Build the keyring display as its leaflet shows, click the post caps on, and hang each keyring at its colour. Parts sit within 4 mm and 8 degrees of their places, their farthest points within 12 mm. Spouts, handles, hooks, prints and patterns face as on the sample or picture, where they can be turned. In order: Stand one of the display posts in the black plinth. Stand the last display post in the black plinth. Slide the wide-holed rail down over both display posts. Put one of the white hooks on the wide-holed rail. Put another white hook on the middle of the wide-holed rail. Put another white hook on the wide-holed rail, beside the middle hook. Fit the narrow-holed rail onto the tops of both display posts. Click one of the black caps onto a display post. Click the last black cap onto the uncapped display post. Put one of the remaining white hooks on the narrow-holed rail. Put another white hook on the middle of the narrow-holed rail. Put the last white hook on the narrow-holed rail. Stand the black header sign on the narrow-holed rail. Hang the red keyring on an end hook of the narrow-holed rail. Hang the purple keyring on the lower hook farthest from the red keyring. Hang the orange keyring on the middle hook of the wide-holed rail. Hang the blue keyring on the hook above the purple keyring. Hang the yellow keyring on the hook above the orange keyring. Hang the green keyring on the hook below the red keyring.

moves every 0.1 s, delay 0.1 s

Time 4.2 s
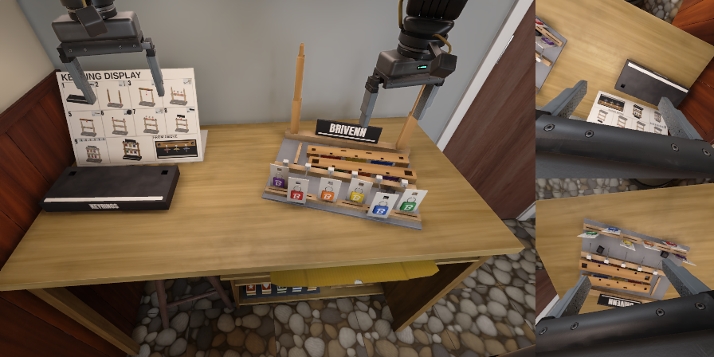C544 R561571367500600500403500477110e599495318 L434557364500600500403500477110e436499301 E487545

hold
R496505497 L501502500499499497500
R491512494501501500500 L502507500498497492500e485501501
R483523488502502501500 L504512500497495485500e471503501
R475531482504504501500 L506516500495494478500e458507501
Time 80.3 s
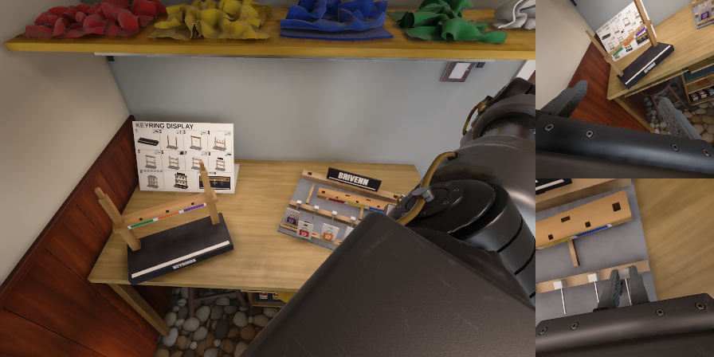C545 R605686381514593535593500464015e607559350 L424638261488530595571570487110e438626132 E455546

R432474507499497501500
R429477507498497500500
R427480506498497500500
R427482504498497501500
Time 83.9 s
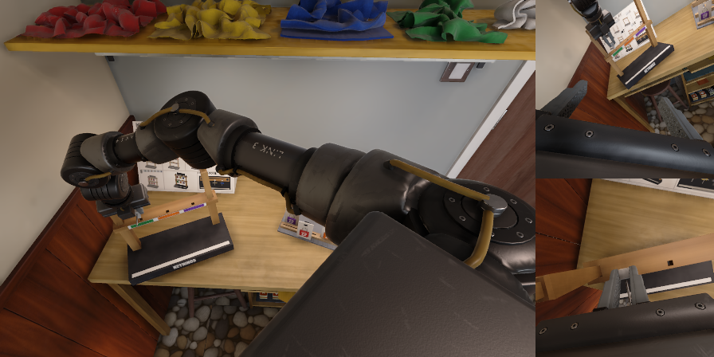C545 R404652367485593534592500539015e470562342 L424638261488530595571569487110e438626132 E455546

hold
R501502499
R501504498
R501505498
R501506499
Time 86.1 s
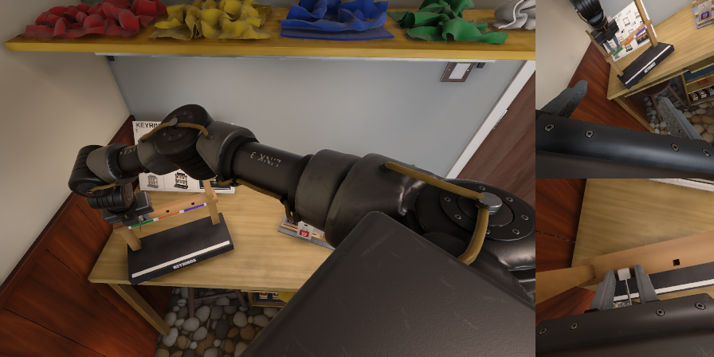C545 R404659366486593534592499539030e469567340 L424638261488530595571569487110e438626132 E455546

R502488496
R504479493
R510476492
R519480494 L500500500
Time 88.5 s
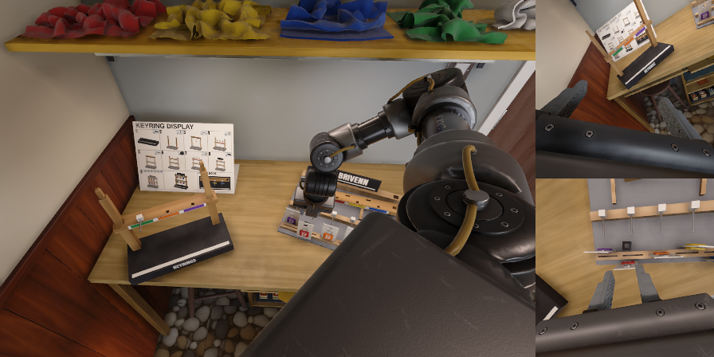C545 R536668379501597526598504478033e581563368 L424639261488530595571570487110e438626132 E455546

R576509507497507498500
R576512507497507498500
R575517505497506499500
R573521505498505499500
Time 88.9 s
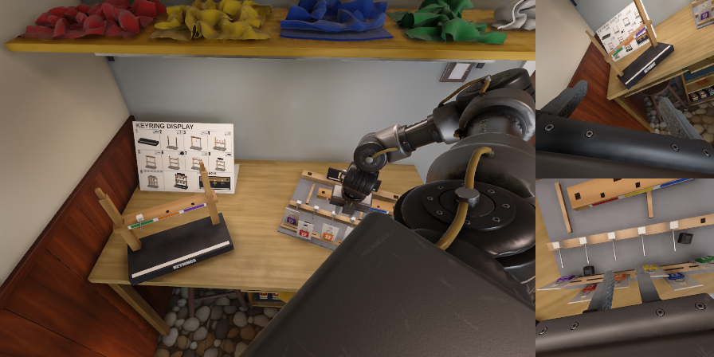C545 R565672382506597522595501469033e600559356 L424639261488530595571570487110e438626132 E455546

R565527505499504499500
R555531505499503499500
R537530505
R521526505
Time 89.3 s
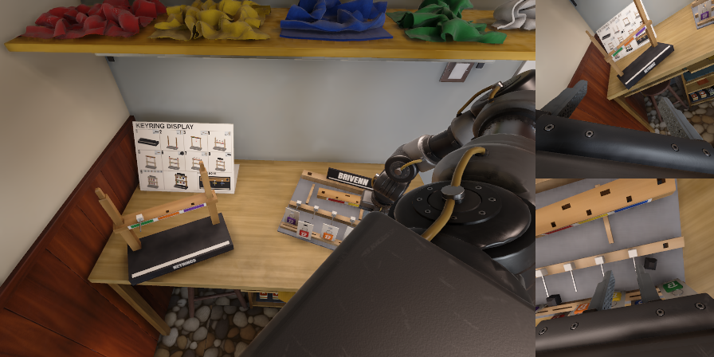C545 R589683384508598519593500464033e606558352 L424638261488530595571570487110e438626132 E455546

R508516503
hold
hold
hold
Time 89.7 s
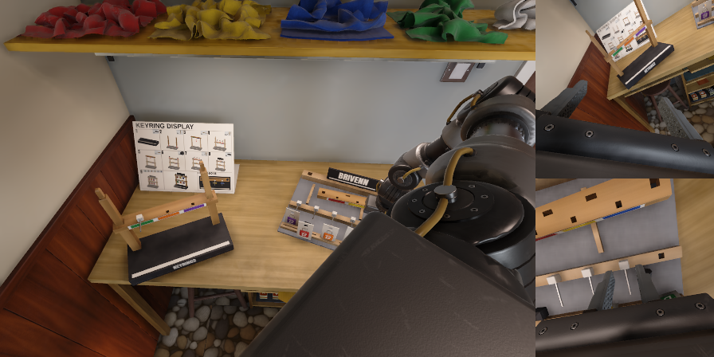C545 R592688385508598519593500464033e603561354 L424639261488530595571569487110e438626132 E455546

hold
hold
R498500501
hold
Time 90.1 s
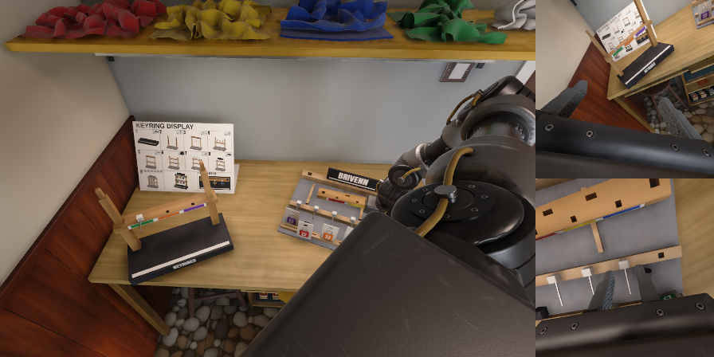C545 R592688385508598519593500464033e603561354 L424639261488530595571569487110e438626132 E455546

hold
hold
R500505501
R501511502500501500500
R501515503
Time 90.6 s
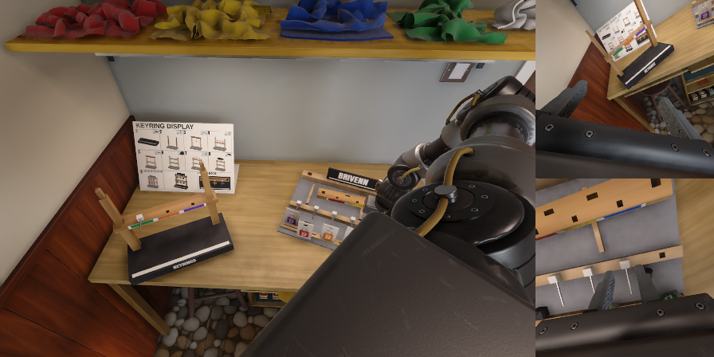C545 R592688385508598519593500464033e602562355 L424639261488530595571570487110e438626132 E455546

R502515503
R501515503
R502513502
R500509502
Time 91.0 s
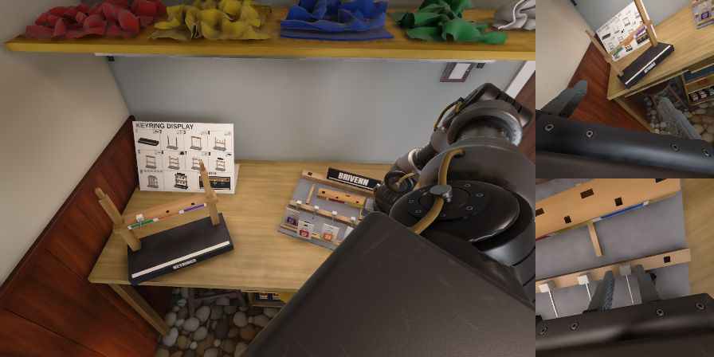C545 R592694386508598519593500463033e598566357 L424639261488530595571569487110e438626132 E455546

hold
hold
R500499499500500500467
hold
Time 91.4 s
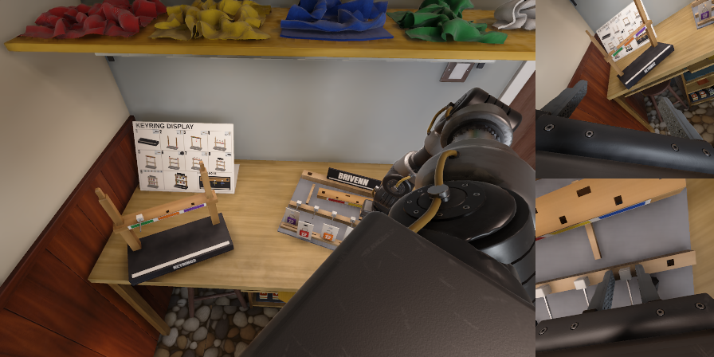C545 R592697387508598519593500463033e597568358 L424639261488530595571569487110e438626132 E455546

hold
R500500500
hold
hold
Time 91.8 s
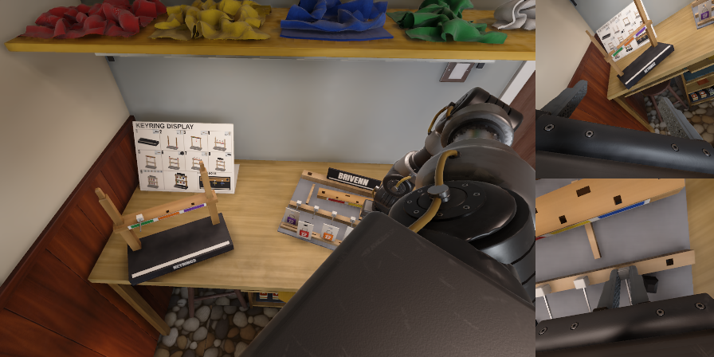C545 R592697387508598519593500463015e597568358 L424639261488530595571570487110e438626132 E455546

R500490500
R499478500
R494466500
R485460500500499501500
R468459499500497500500
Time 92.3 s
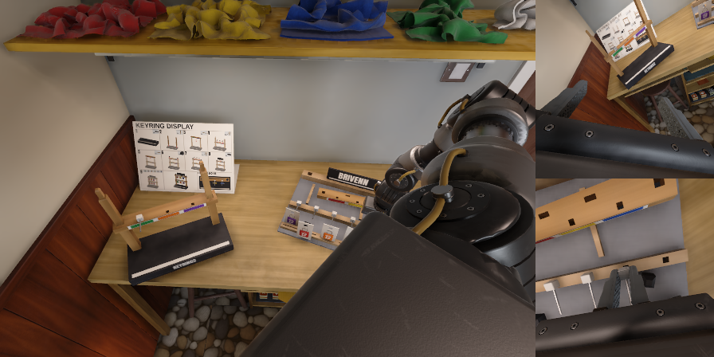C545 R592690387508598519593500463015e601563355 L424639261488530595571570487110e438626132 E455546

R450463499500495500500
R435469499500493499500
R429475499500491499500
R426481498500489499500
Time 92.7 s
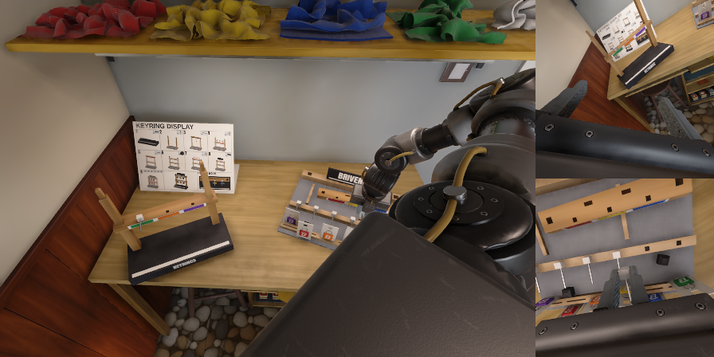C545 R575675386507598520595500468015e604558354 L424639261488530595571570487110e438626132 E455546

R426484497499489499500
R425485496499488499500
R426486496500488498500
R426487495500488498500
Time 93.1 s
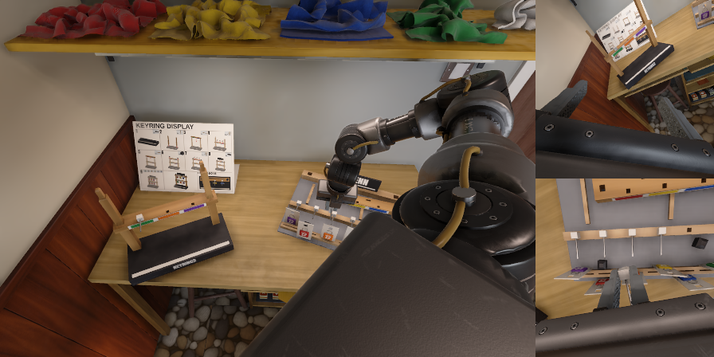C545 R547668385505598520598499483015e592562362 L424639261488530595571570487110e438626132 E455546

R426487494500488499500
R425487493499487500500e438504522
R426487493499487500500
R426486493500487500500
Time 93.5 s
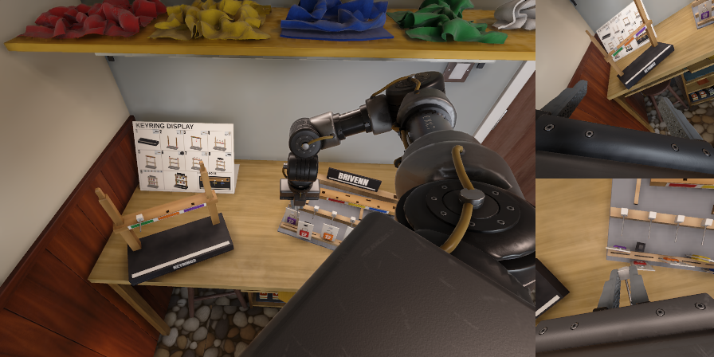C545 R519663382503598521600497499015e570566371 L424639261488530595571569487110e438626132 E455546

R426486492500488500500
R425486492500488501500e434496506
R426486492500489501500e433487503
R426485493500489501500e432486498
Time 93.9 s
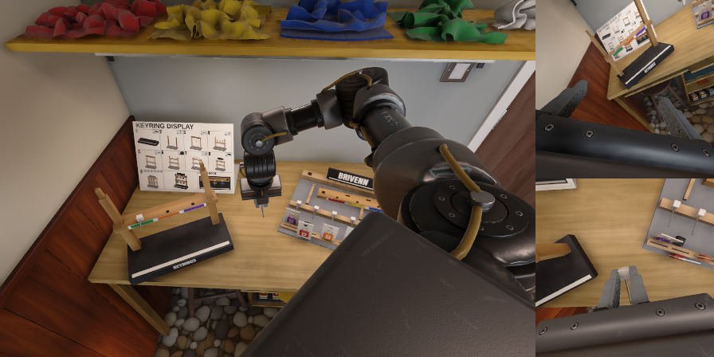C545 R491658379499598521599497516015e545565376 L424639261488530595571570487110e438626132 E455546

R426485493500490501500
R426485494500490501500
R426485494500491502500
R426485495500492502500
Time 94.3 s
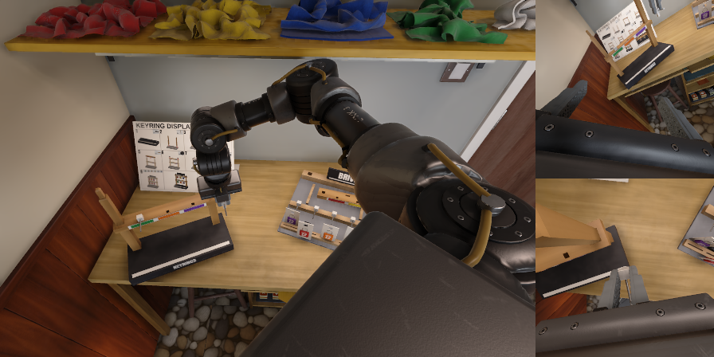C545 R462653377496598520596498529015e520561374 L424639261488530595571570487110e438626132 E455546

R427487495500494501500
R431491495500495501500
R440496496
R457505497
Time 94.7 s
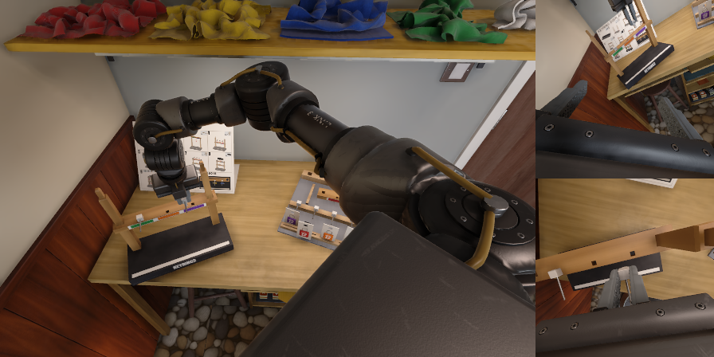C545 R434648375493598519593500538015e496559364 L424639261487530595571570487110e438626132 E455546

R474511499
R490514500
R497511501
R501507501
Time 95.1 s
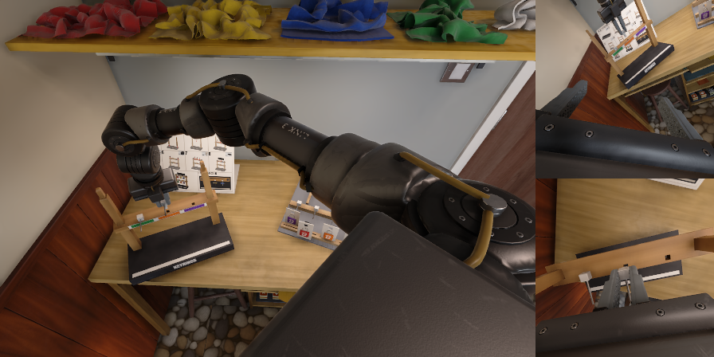C545 R422651374492598519592500539015e484562356 L424639261488530595571569487110e438626132 E455546

hold
hold
hold
hold
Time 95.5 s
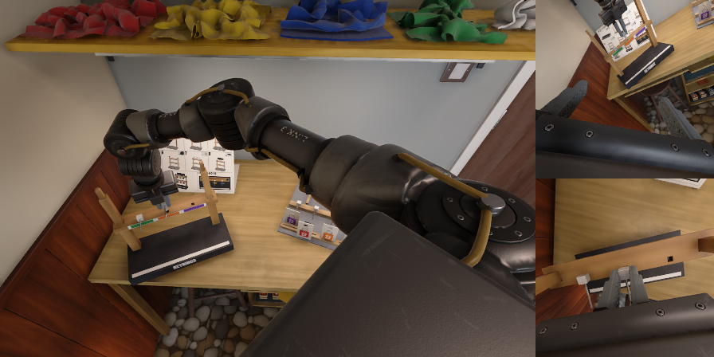C545 R422652374492598519592500539015e484563356 L424639261488530595571569487110e438626132 E455546

hold
R501500500
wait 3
R500501500
R501503499500499500500
R501505499
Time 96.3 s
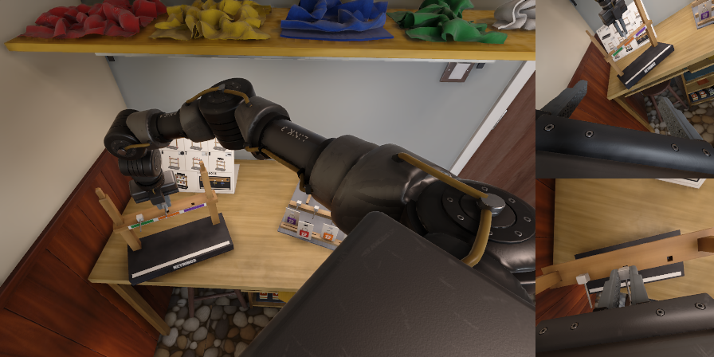C545 R422653374492598519592500539015e484563356 L424639261488530595571569487110e438626132 E455546

R501506499
R500507500
R500507500
R500507500
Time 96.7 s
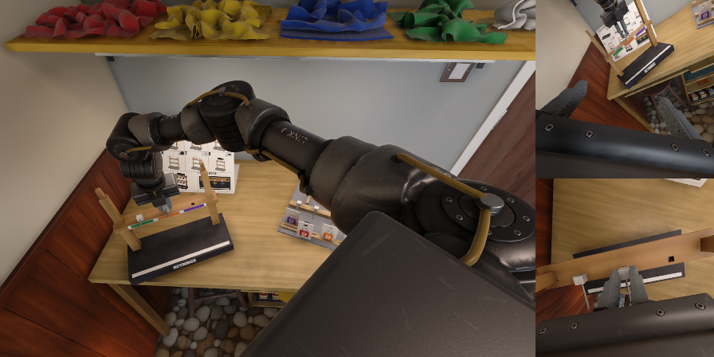C545 R422655374492598519592500539015e484565356 L424639261488530595571569487110e438626132 E455546

R500507500
R500508500
R500509500
R500510500
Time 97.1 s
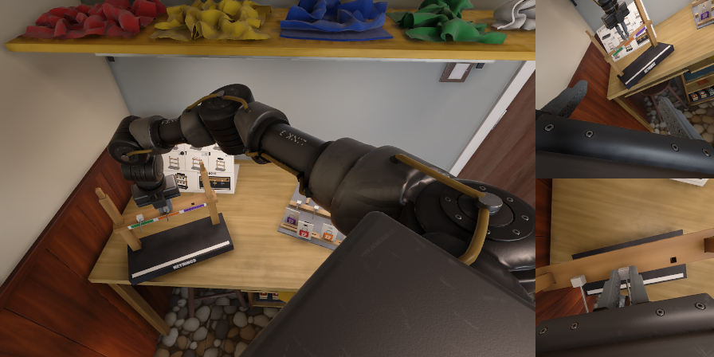C545 R422656374492598519592500539015e483566356 L424639261488530595571570487110e438626132 E455546

R500509500
R500507500
hold
hold
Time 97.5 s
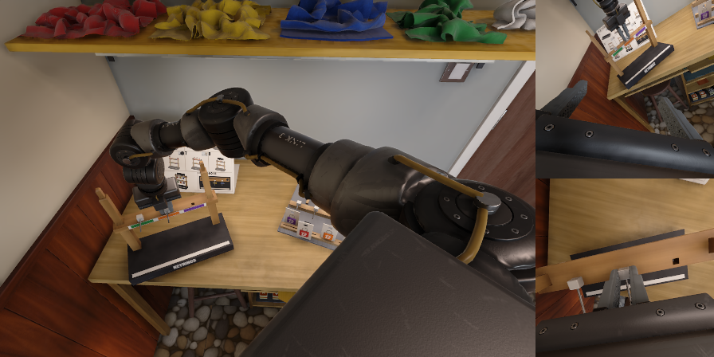C545 R422658374492598519592500539015e483567355 L424639261488530595571570487110e438626132 E455546

hold
R500503500
R500502500499500500515
hold
hold
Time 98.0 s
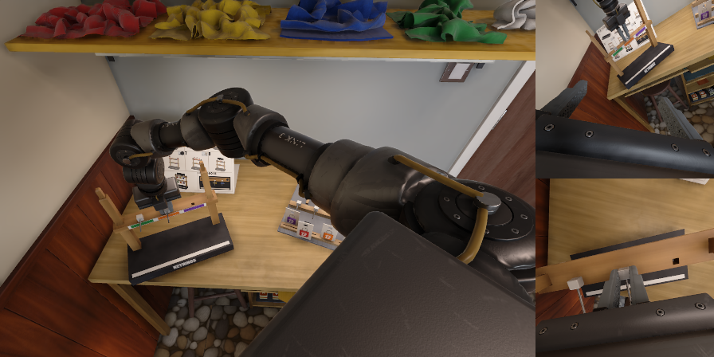C545 R422658374492598519592500539016e483567355 L424639261488530595571569487110e438626132 E455546

R500501500500500500500
R500498499
R501488497
R502478496
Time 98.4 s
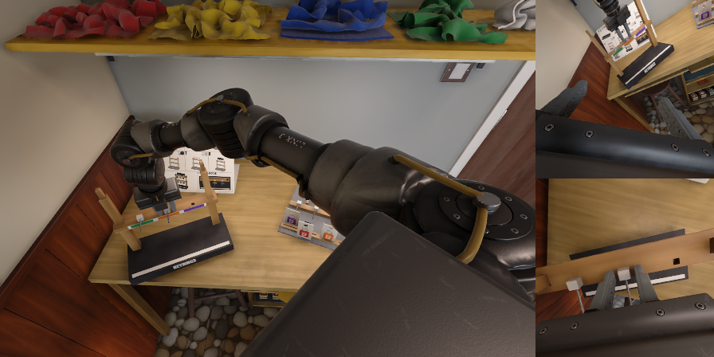C545 R422659373492598519592500539030e483567355 L424639261488530595571569487110e438626132 E455546

R507473497
R515476499500502500500
R531485503500504500500e529487521
R546495508500506501500e542493527
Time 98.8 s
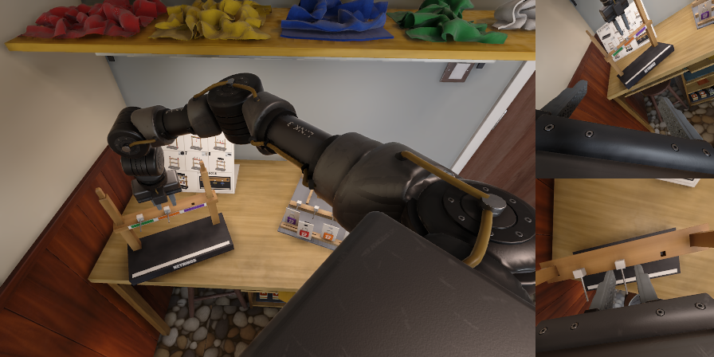C545 R426649373492598519592500538030e487562359 L424639261488530595571569487110e438626132 E455546

R561507513500509501500
R568512515500512502500
R572516516499514503500
R572518515499515503503
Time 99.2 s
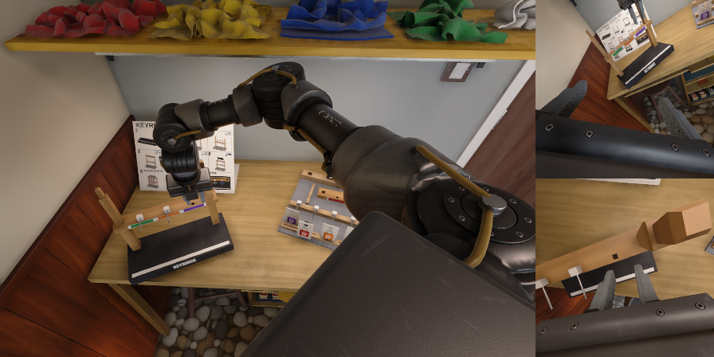C545 R449651377492598521597502526030e506561369 L424638261488530595571569487110e438626132 E455546

R572518514499517502500
R571518513499517502500
R572517512500517501500e562505504
R574516511500517501500e562502500
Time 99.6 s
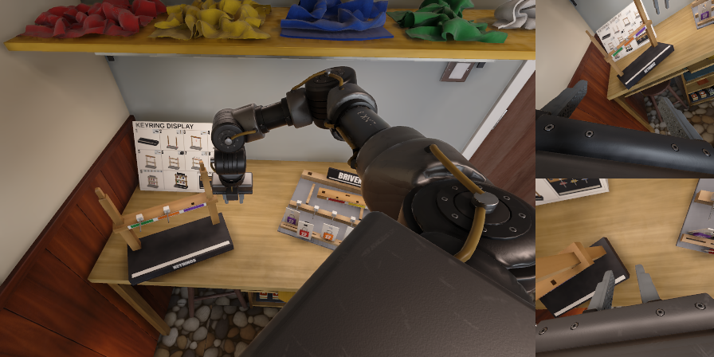C545 R476658383493597521600506504033e533565375 L424638261488530595571569487110e438626132 E455546

R574515510501516500500
R575515509502514499500
R575515506503512498500
R575514505503512497500
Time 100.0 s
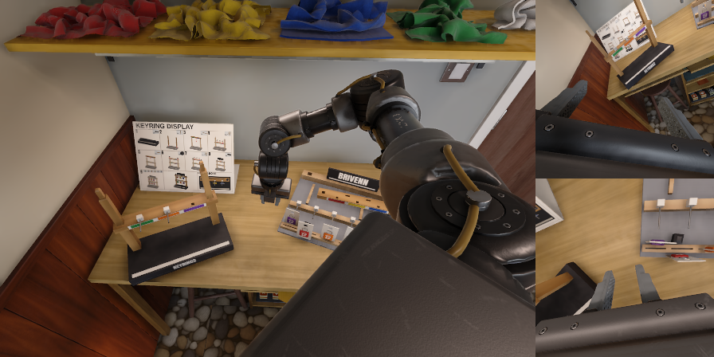C545 R505665387498597524599506484033e556567374 L424639261488530595571569487110e438626132 E455546

R575514503503510497500
R575514502504509497500
R575515500505507496500
R575516499505506496500
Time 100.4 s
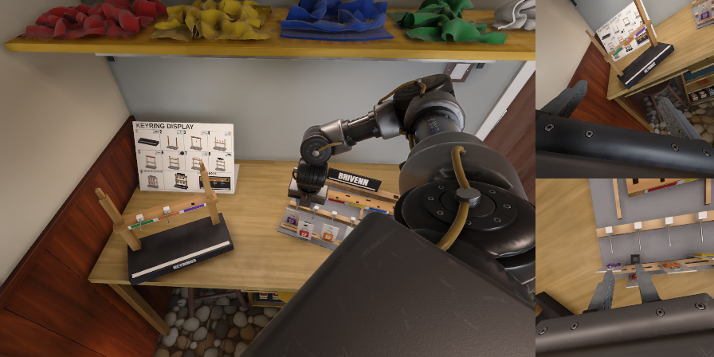C545 R533670388505596529596503471033e577566369 L424639261488530595571569487110e438626132 E455546

R574519498505505496500
R572521498504504497500
R566525500503503497500
R557528502502503498500
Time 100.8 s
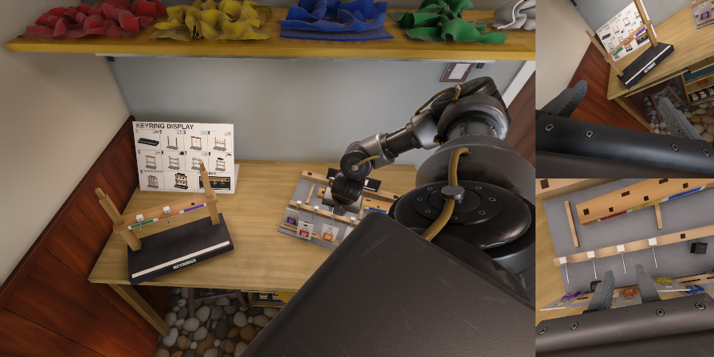C545 R562678388512593533594500465033e593564361 L424639261488530595571569487110e438626132 E455546

R539527505
R522523506501500500500
R508514504
hold
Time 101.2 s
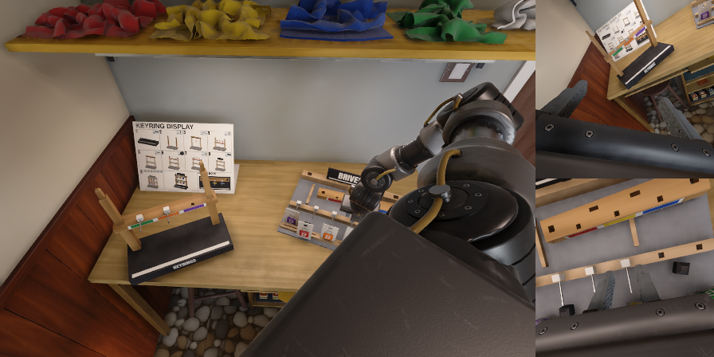C545 R575687390514593535593500464033e597566358 L424639261488530595571570487110e438626132 E455546

hold
hold
hold
hold
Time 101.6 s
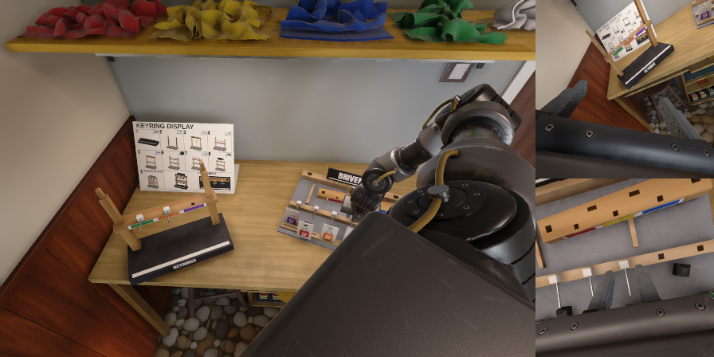C545 R576688390514593535593500464033e596567358 L424639261488530595571570487110e438626132 E455546

R499500501
hold
R499500500
hold
hold
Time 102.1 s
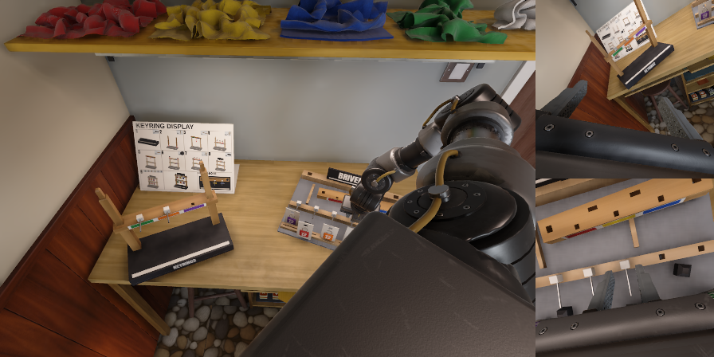C545 R576688390514593535593500464033e596567358 L424639261488530595571569487110e438626132 E455546

R500505502e494502504
R501511504500501500500
R501514506
R502514505
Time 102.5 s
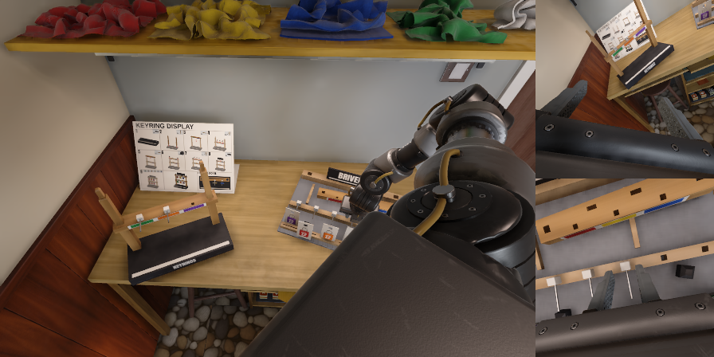C545 R576690391514593535593500463033e594568360 L424638261488530595571569487110e438626132 E455546

R502514504
R503513504
R502508503
hold
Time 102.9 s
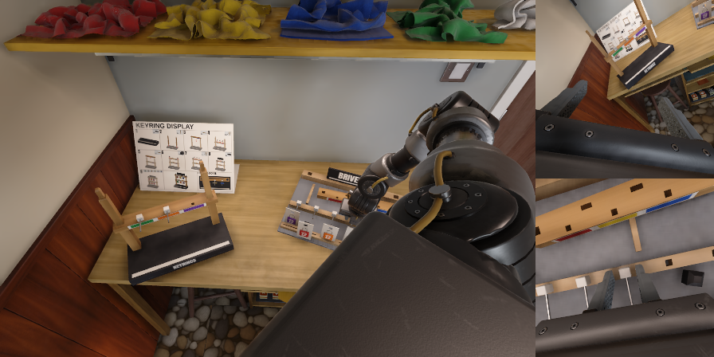C545 R576696393514593535593500463033e591572361 L424638261488530595571570487110e438626132 E455546

hold
R500500499500500500467
hold
R500500500
hold
